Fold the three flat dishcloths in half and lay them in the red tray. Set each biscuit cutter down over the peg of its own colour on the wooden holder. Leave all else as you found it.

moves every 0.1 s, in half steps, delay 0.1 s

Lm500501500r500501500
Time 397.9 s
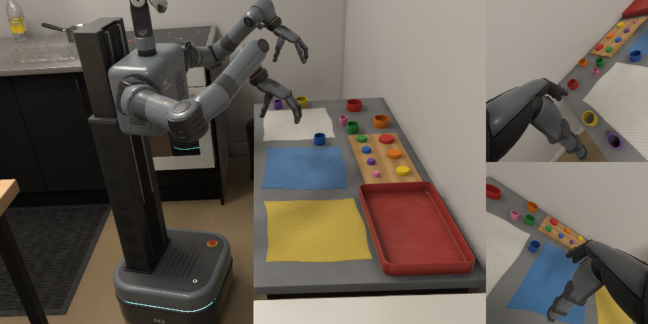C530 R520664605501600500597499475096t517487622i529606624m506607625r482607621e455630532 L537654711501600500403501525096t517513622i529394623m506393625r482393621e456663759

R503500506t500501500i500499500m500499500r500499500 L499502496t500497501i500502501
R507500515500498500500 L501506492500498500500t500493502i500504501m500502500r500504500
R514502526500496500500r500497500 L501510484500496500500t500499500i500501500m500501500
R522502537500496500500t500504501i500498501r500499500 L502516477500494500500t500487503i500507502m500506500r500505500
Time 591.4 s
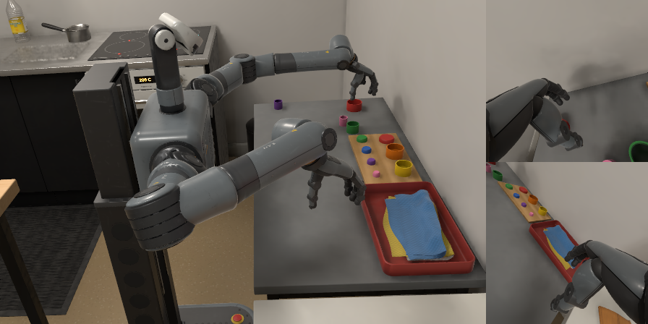C530 R541659478500600500595500532080t516499624i528595625m506595624r483595621e459611404 L602680675500600499411499454075t517499623i528408625m506408624r487460566e491639646

L492510550502494500500
L493510544502494500500
L494510539e507500495
L496512535e509500494
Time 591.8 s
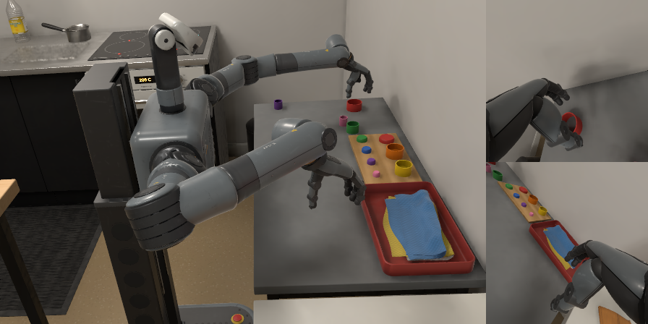C530 R541659478500600500595500532080t516499624i528595625m506595624r483595621e459611404 L601682683500600500413500451075t517499623i528408625m506408624r487460566e493640645

L497516529e509504494
L498518523e507506495
L497518521
L497518517
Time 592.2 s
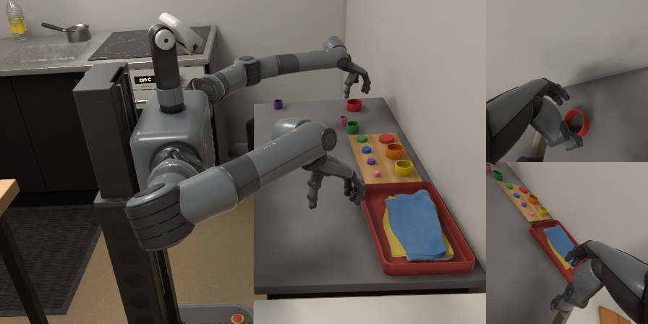C530 R541659478500600500595500532080t516499624i528595625m506595624r483595621e459611404 L600686690500600500413500451075t517499623i528408625m506408624r487460566e495641644

L498514512
L498510511
hold
hold
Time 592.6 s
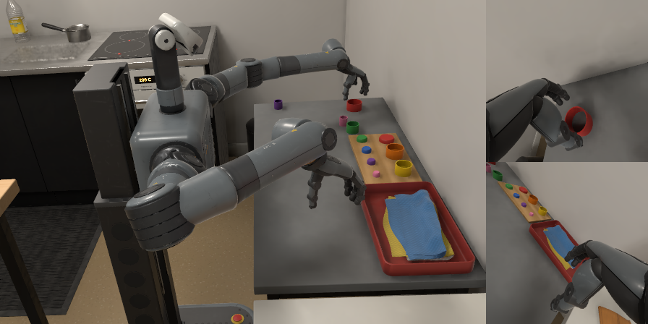C530 R541659478500600500595500532080t516499624i528595625m506595624r483595621e459611404 L600688691500600500413500451075t517499623i528408625m506408624r487460566e496642643

L500500500
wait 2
L500506500
L500510500500498498500
L500518502
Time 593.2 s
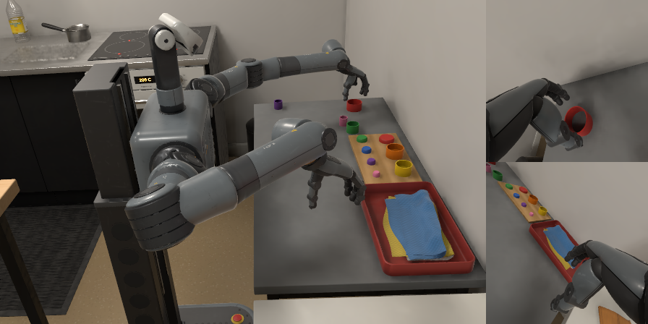C530 R541659478500600500595500532080t516499624i528595625m506595624r483595621e459611404 L600690691500600500413500450075t517499623i528408625m506408624r487460566e496642643

L501520504
L500524502
L500524500
L500520500
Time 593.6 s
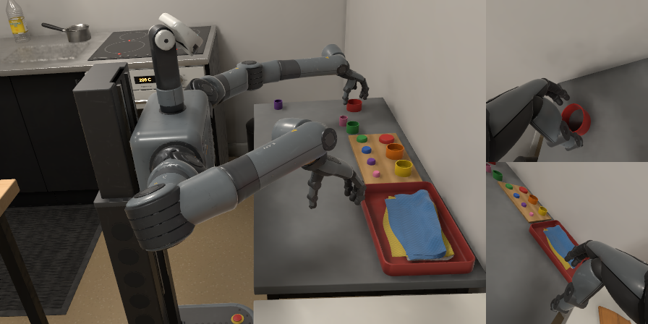C530 R541659478500600500595500532080t516499624i528595625m506595624r483595621e459611404 L600694692500600500413500450075t517499623i528408625m506408624r487460566e496644643

L500516500
L500514500
L500510500
hold
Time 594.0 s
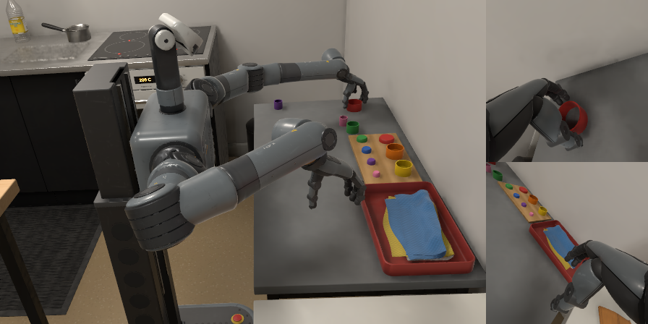C530 R541659478500600500595500532080t516499624i528595625m506595624r483595621e459611404 L600697692500600500413500450075t517499623i528408625m506408624r487460566e497646642

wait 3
Lt500496500i500502500m500503500
Lt500494500i500504500m500505500
Li500504500m500505500
Lt500494500i500504500m500505500
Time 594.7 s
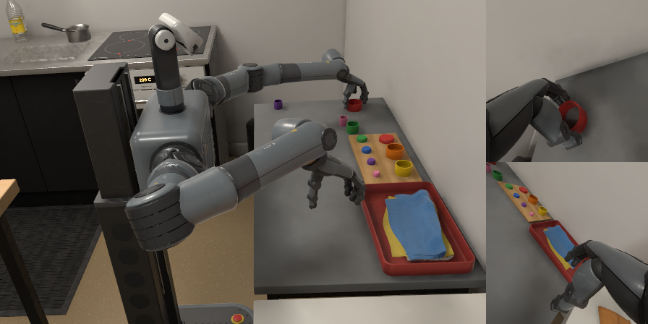C530 R541659478500600500595500532080t516499624i528595625m506595624r483595621e459611404 L600697692501600500413500450065t517494623i527411625m506412624r487460566e497646642

Lt500495500i500505500m500505500
Lt500495500m500505500
Lt500495500i500505500m500505500
Lt500496500i500505500m500505500
